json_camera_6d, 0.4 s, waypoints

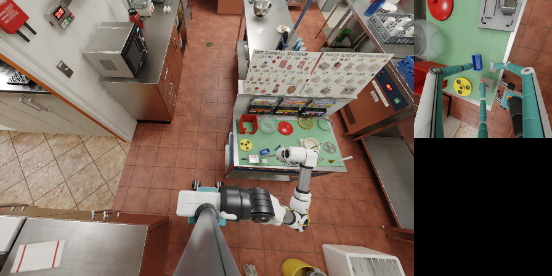R 488 120 1007, 11 12 99, -33 94 -8, 56, tips 0 -34 200, 30 17 199, -30 17 199. Base. Camera 2025, -1 -40 -92
{"arm": {"position": [0.488, 0.120, 1.007], "rotation": [0.936, 0.321, -0.148, -0.334, 0.939, -0.079], "gripper": 0.056, "thumb": [0.000, -0.034, 0.200], "index": [0.030, 0.017, 0.199], "middle": [-0.030, 0.017, 0.199]}, "base": [0.000, 0.000, 0.000]}

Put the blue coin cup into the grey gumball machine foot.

{"arm": {"position": [0.475, 0.106, 1.015], "rotation": [0.979, -0.071, -0.191, 0.033, 0.980, -0.196], "gripper": 0.056, "thumb": [0.000, -0.034, 0.200], "index": [0.030, 0.017, 0.199], "middle": [-0.030, 0.017, 0.199]}, "base": [0.000, 0.000, 0.000]}
